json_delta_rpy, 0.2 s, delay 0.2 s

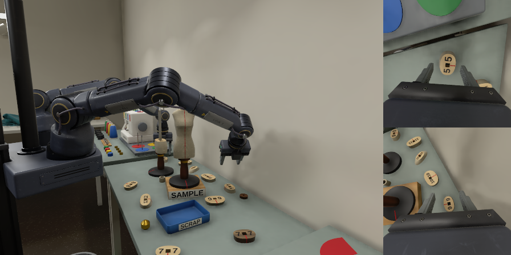R 548 -511 124, 42 47 -78, 73 -68 -1, 61. L 621 -3 49, 0 0 -100, 77 -64 0, 67. Base. Camera -250 -1009 429, 73 66 -17, 67 -75 0

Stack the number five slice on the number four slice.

{"right": {"position": {"x": -0.7, "y": -0.7, "z": -19.8}, "rotation": {"roll": 0.3, "pitch": 0.1, "yaw": 1.5}}}
